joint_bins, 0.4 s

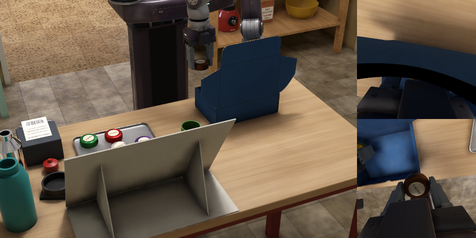R joints -25 31 14 119 -10 12 35, 376 -47 173, 8 0 -100, 1 -100 0, 55. L joints -12 33 54 75 -27 6 38, 466 116 67, 22 0 -97, 0 -100 0, 55. Torso joints 781. Base. Camera 1805 -711 963, -78 32 -54, 39 92 -2

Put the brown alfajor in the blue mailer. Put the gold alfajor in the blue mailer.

128 128 128 128 128 128 128 143 132 153 137 97 120 124 132 142 128 128 128 128
